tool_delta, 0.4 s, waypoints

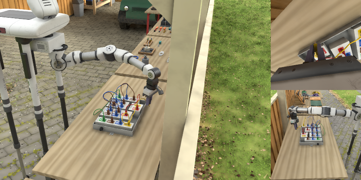R 103 901 1461, -11 99 8, -59 0 -81, 12. Base. Camera 1026, 1 48 88, 100 -2 0

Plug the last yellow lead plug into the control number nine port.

R472472504489481451488 B500500500
